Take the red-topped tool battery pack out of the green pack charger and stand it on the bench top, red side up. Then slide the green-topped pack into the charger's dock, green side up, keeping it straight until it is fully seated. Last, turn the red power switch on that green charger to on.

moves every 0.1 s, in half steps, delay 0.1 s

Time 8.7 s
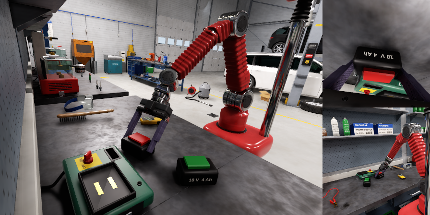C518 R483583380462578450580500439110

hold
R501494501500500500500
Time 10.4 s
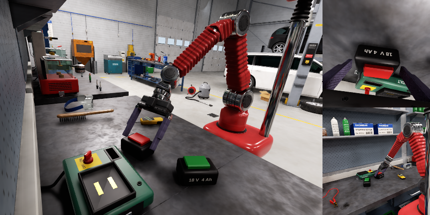C518 R485576382462578450580500440128

R558410505500492500500
R586448480501472499500
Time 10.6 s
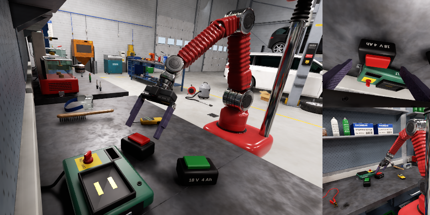C518 R489565383462578450580500440128

R612492454503450497500
R626518440500434497500
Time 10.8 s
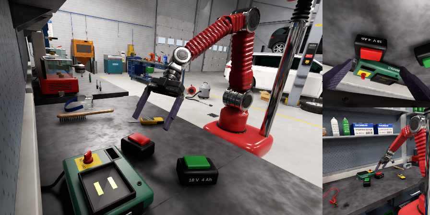C518 R498561381469578446587501450128

R627520438494430500500
R614518442490436501500
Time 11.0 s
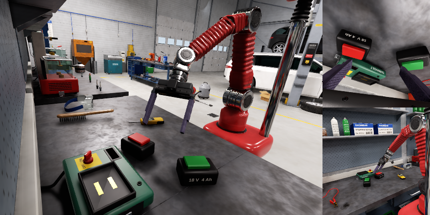C518 R512564375483579441596500472128

R597514449487446501500
R570510465489460499500
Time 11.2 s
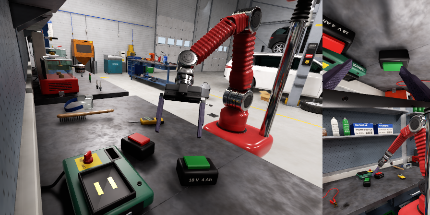C518 R523566369495577436600500493128

R545504479492474499500
R522500489494486500500
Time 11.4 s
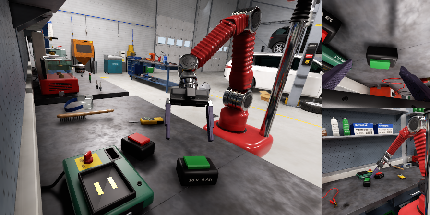C518 R529567366504574433600500506128

R509500495
R501498499
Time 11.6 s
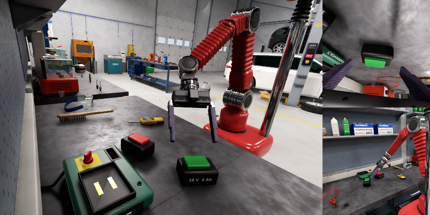C518 R531567365506573432599500510128

hold
R500498500
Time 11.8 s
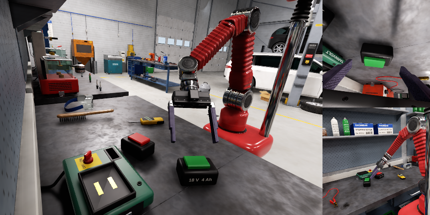C518 R531567365507573432599500510128

R500504494
R501512489500498500500
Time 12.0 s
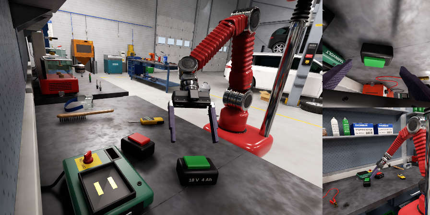C518 R531567364507573432599500510128

R502528475
R504544462500496500500
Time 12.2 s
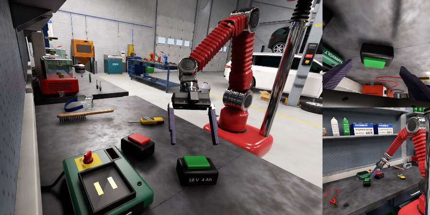C518 R531570362507573432599500511128

R506550455
R506548455
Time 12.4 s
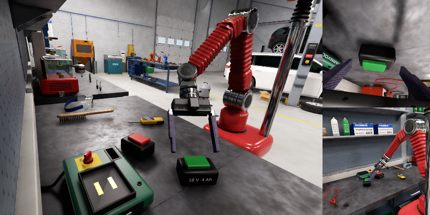C518 R532576357509573433599500513128

R504538462
R503528473500500500464
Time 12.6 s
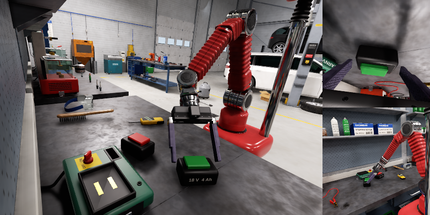C518 R532580353509573433599500513128

R501518483
R502512487
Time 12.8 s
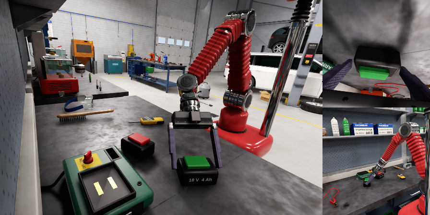C518 R533583351509574433599500513128

R502506493
hold
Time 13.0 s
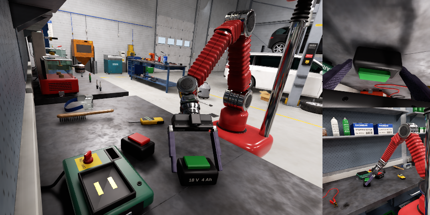C518 R533584350509573433599500513121

hold
hold
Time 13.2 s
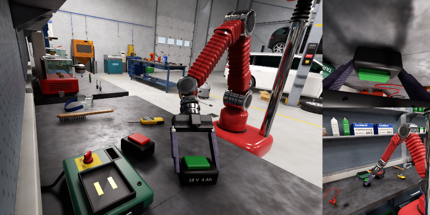C518 R533584350509573433599500513110

hold
hold
R500484500
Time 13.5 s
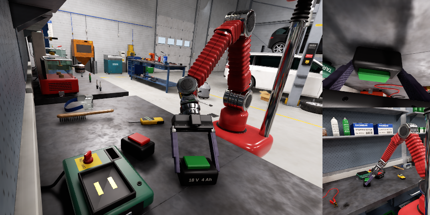C518 R533584350509573433599500513110

R500466500
R499434499
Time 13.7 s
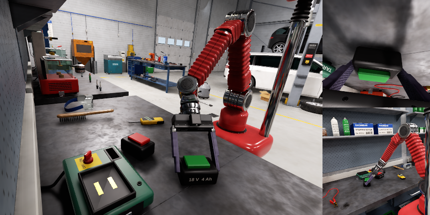C518 R533581350508574433599500512110

R494408500499502499500
R475396490497512500500
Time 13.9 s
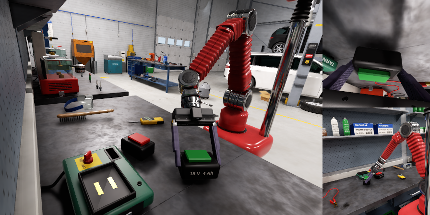C518 R532573350508574433599500512110

R453402480499522501500
R434424470500532500500
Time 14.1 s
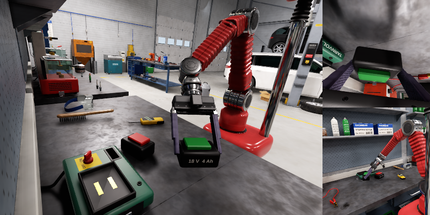C518 R528563348503573432600500504110

R423448467500536500500
R417472464500540500500
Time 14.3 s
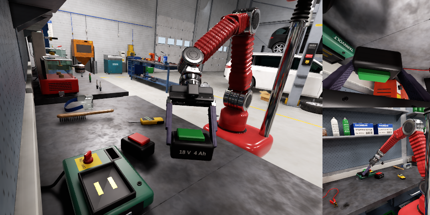C518 R520558344494574433600500491110

R417484464499540501500
R423492467499538501500
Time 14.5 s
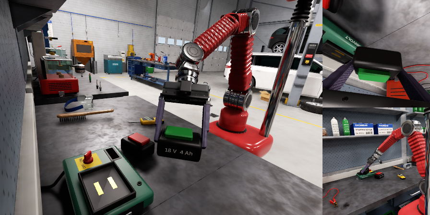C518 R511556340484574434597500477110

R429494472499534501500
R438494475500530500500
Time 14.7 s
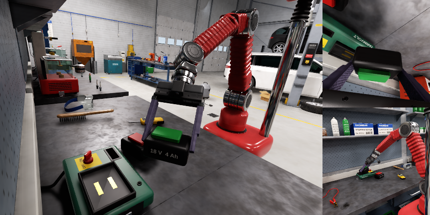C518 R504556337476574437594500465110

R443494478499528499500
R447496480499526501500
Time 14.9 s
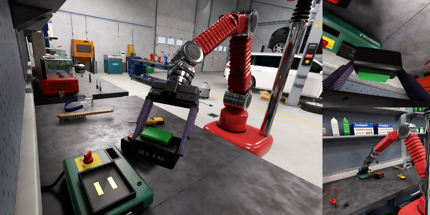C518 R497556335470574439590500456110

R452496481499524501500
R454494482499522501500
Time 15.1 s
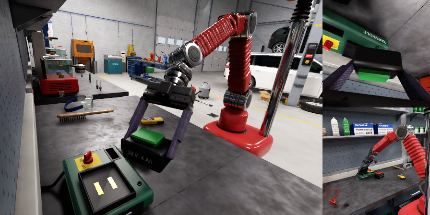C518 R492556332465573442586500448110

R454496484500522500500
R456496483500524500500
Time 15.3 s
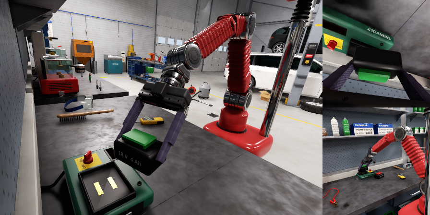C518 R487556331461573445581500442110

R456496483500524500500
R454498482499524501500
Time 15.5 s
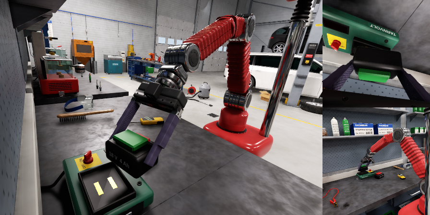C518 R483557329456574449576500435110

R453502483499524501500
R452510481499524501500
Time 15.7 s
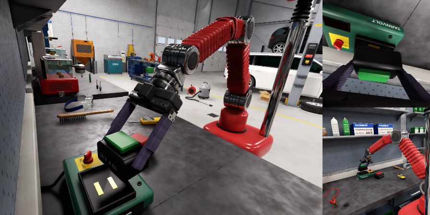C518 R478557326452573452570500429110

R454516484500522500500
R469520490500516500500
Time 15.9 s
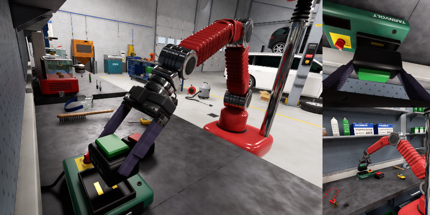C518 R472560325448574457564500423110

R488518495
R499508499499502501500
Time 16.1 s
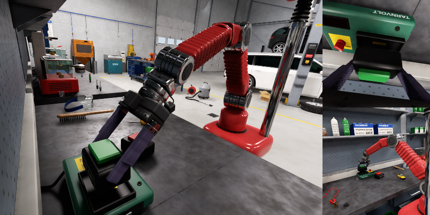C518 R471562324447574458562500421110

hold
hold
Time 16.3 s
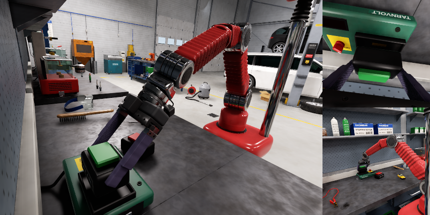C518 R471563324446573458561500421110

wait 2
R501502501
R503510503
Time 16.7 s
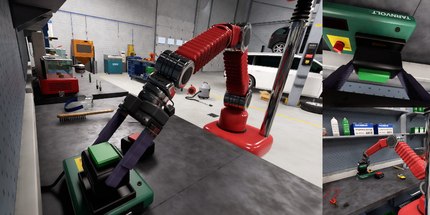C518 R471563324446573458561500421110

R503516503
R503514500
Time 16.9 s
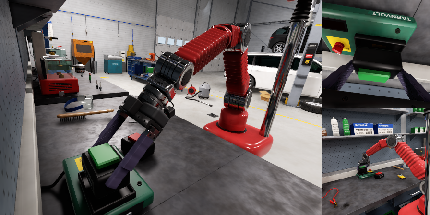C518 R471565324447573458561500421110

R503514500
R501512501
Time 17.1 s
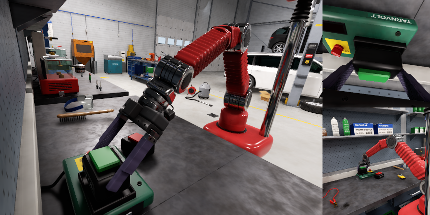C518 R471567324446573458561500421110

R501510501
R501506501
